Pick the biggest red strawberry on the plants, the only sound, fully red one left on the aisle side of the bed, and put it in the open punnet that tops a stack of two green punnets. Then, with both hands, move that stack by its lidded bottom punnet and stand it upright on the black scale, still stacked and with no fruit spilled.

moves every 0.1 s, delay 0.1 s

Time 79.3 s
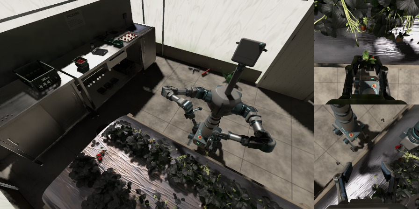C548 R574757432537593495529483406076e518732501 L606792379482593467411499545040e690725369

L515469490508484502500
L516471489508484502500
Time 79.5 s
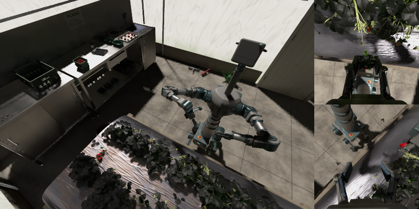C548 R574757432537593495529483406076e518732501 L609786377484594470406495534038e695723370

L517473489508484501500
L517475489508484502500
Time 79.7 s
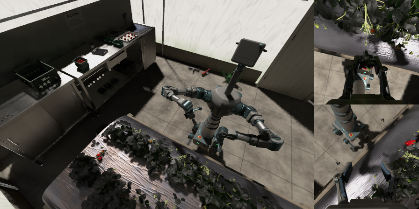C548 R574756432537593495529483406076e518732501 L612781375485595473403492525038e697722370

R502498499 L518476489508485502500
R507497493501503499500 L520478488508485502500
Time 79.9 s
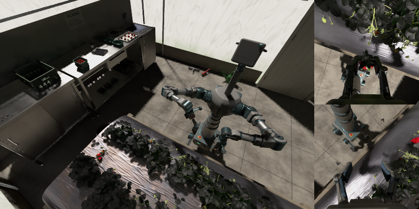C548 R574756432537593495529483406076e518732501 L616775372487597479401489509038e703721370

R514496485501506497500 L520480487508484502500
R521495475501509495500 L521482486509484501500
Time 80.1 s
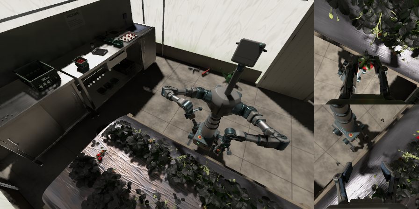C548 R575756431538592495527484405076e518731500 L619771370487598482401487500038e706721370

R525494467501511493500 L521482486509485502500e516496503
R529493462501513492500 L521482486508484502500e519498503
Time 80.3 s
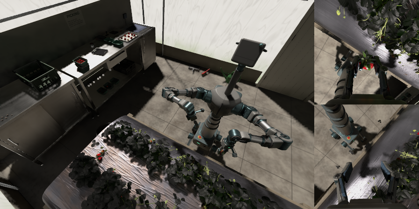C548 R579755426541591493521484403076e519731495 L624767367488599488402486487038e710721371

R531493461501514492500 L521483486507484502500e517502502
R530493461501515492500 L521484486508484502500e514502502
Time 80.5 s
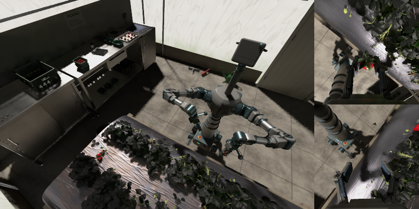C548 R585754417545589491510484402076e522730488 L628763364487599493404486475038e715720372

R529492460501515492500 L521483486508484502500
R530492461501514492500 L521483487508485501500
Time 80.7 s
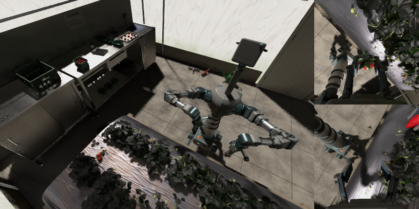C548 R592753409549586487499486401076e525728481 L633760361486599497408486462038e719720372

R530493461501514492500e518495469 L521483487508485501500
R529493461501515492500e518495472 L521483487508484502500
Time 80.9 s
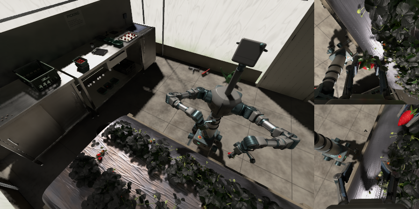C548 R600751398553583482485488402076e530727471 L639756357485599503415488448038e724721374

R529492461500515492500e519498472 L520483487508484502500
R529492461500515491500e520498473 L520482487508485502500
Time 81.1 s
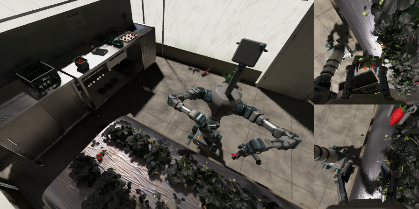C548 R605750391555581479476491403076e532726468 L642753355483598506421490440038e726721374

R529492462501515491500 L520483487508485502500
R526492464501514492500 L519484488507485501500
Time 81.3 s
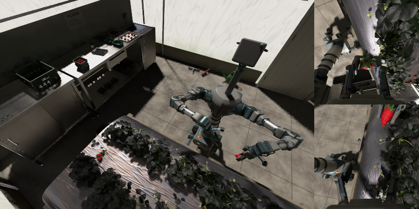C548 R613749380558576472463495407076e540725459 L648749351479597511431493428038e730721376

R523494468500512493500 L516485489506486501500
R517494476499509495500 L512487492505490501500
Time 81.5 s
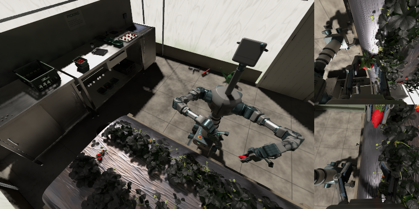C548 R618748374559574469456497410076e542724456 L652747349477596513437496422038e731721376

R511495485499507497500 L508491496503494501500
R505496493499504498500 L504495500502497500500
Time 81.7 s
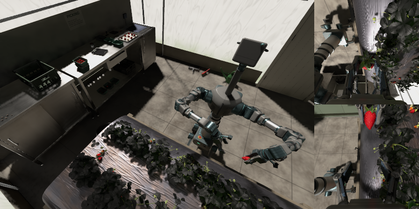C548 R622747368560572465450500414076e546724453 L655744346475596515444499417038e732721376

L500497502
hold
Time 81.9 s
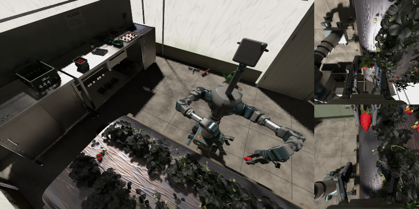C548 R624746366560571463447500415076e547724452 L656743346474595517446500416038e732721377

L499498502499500500500
hold
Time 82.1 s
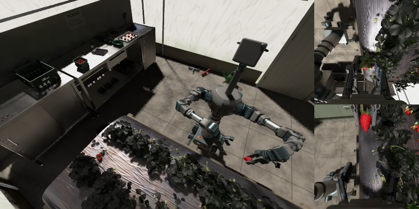C548 R624746366560571462447500415076e547724452 L656743346474595517446500416038e732721377

hold
hold
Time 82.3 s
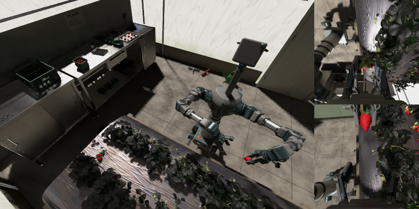C548 R624746366560571462447500415076e547724452 L656743346474595516446500416038e732721377

hold
R499499503 L499498502
L498498502
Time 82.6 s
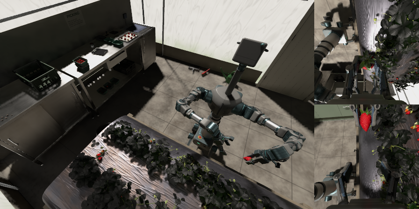C548 R624746366560571462447500415076e547724452 L656743346474595516446500416038e732721377

hold
R499498502
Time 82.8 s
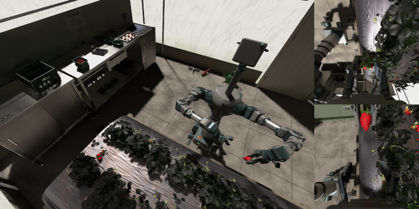C548 R624746366560571462447500415076e547724452 L655743346474595516446500416038e732721377

hold
hold
B500499499
